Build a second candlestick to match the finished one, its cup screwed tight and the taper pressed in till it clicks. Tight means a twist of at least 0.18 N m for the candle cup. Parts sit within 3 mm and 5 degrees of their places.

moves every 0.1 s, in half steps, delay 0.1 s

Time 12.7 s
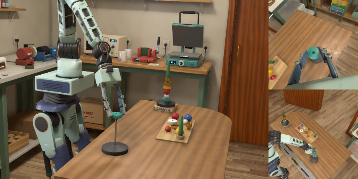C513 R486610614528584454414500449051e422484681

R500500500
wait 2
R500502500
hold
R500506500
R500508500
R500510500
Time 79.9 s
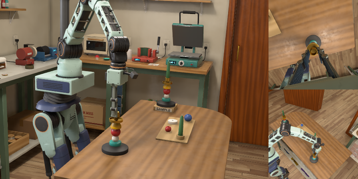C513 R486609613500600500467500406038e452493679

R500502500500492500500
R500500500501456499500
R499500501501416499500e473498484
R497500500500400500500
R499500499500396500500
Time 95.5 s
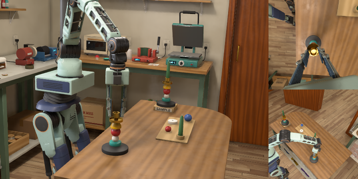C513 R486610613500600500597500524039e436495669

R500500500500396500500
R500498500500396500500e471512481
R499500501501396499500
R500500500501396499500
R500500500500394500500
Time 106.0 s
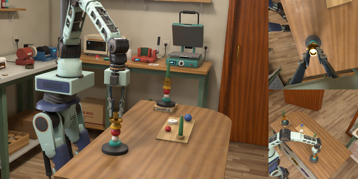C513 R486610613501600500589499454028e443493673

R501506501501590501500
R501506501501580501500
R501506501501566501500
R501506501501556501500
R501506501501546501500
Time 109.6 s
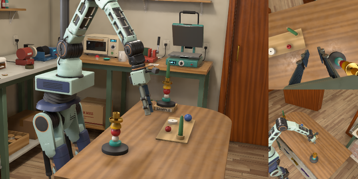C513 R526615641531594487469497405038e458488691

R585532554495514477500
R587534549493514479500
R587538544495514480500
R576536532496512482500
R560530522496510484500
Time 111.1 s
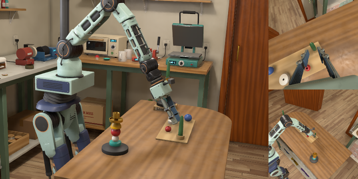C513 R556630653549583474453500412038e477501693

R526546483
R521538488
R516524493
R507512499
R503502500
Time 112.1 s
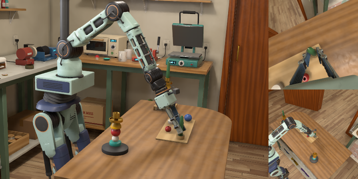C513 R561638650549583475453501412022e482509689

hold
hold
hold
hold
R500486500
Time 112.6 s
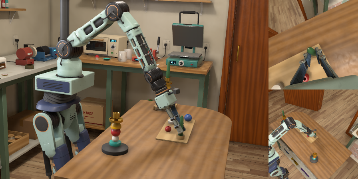C513 R561638650549583475453501412020e482509689

R499468499
R494444497
R485430496
R456434489499508501500
R428446480500516500500
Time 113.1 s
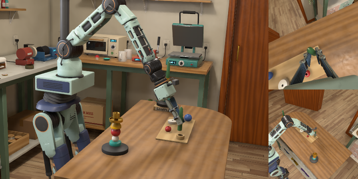C513 R559626649549583474453501412020e477501693

R414460475500518500500
R407466470500518500500
R406468472501520501500
R404468473501520501500
R406468472501518501500
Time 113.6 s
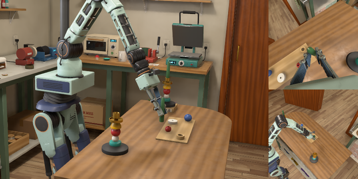C513 R532614642544583465437501423020e459486697

R406468472501518501500
R404468470499518501500
R404468473499518501500
R404468473501520501500
R403468472501520501500
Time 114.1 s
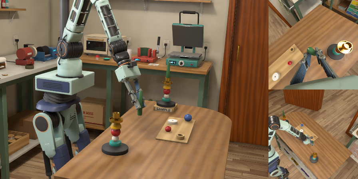C513 R506605635537583459424501435020e444478703

R406470472501518501500
R409470472500518500500
R420474475499516501500
R437482481500512503500
R458490488501508501500
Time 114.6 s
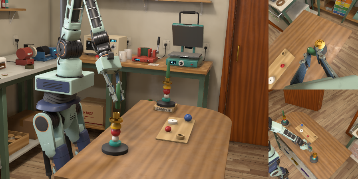C513 R483597629530583454415501447020e433473711

R475494491500506500500
R486498494
hold
hold
hold
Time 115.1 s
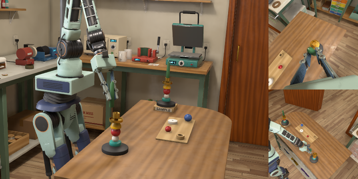C513 R480596628529583453414501449020e432473712

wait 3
R506500486
R515502469
R522504451
R525502442
R521500452
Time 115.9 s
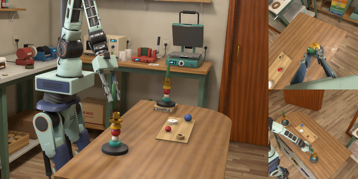C513 R483597620529584453414501449020e437475705

R513500471
R506498489
R500498497500500500500
hold
R500500500
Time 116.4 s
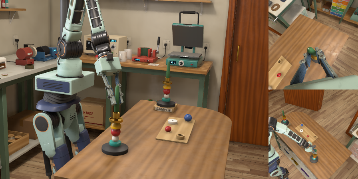C513 R486597614529584453414501449020e439477702

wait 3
R500502500
R500506500
R500508500
R500510500
R501510501
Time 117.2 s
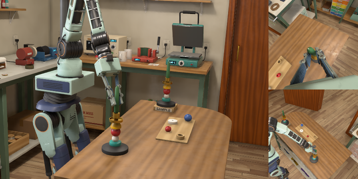C513 R486598614529584453414501449020e439477701

R500510500
R500510500
R501512501
R501510501
R501510501501500499500
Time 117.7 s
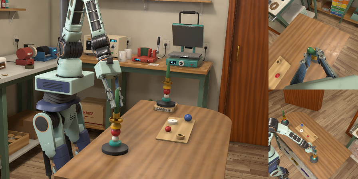C513 R486601614529584453414501449020e439478698

R501510501
R501510501
R501512501
R501514501
R500500500
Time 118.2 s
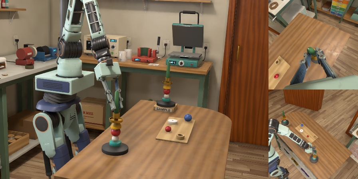C513 R485602614529583453414501449020e438478696

R501500501
hold
hold
hold
hold
R501500501500500500535
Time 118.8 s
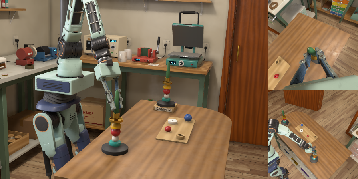C513 R485602614529583453414501449020e438478697

hold
hold
R499500499501500499500
hold
hold
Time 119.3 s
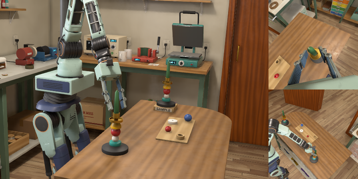C513 R486603614529583453414501449056e438478697

R500496503
R494486511
R484472521
R470456535
R453448537
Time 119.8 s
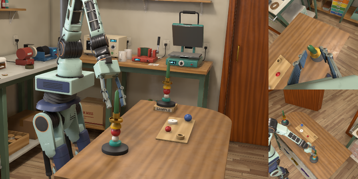C513 R483598617529583453414502449055e435475705

R430454526
R418468507501500501500
R425480495
R441488493
R462494495
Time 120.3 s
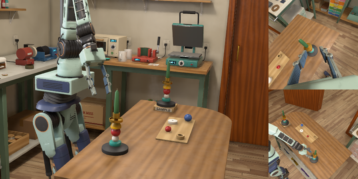C513 R465588622529583453414502449055e424471716

R477498497
hold
hold
R500500500
hold
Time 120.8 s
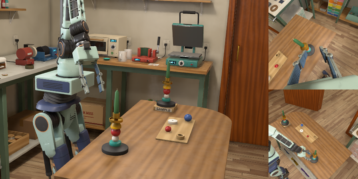C513 R461588621529584454414501449055e423471717

hold
hold
hold
hold
hold
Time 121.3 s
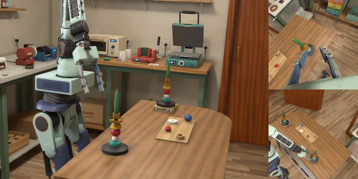C513 R461588621529584454414501449055e423471717

hold
hold
hold
hold
hold
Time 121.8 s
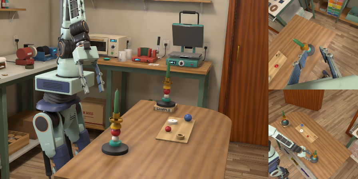C513 R461588621529584454414501449055e423471717

done
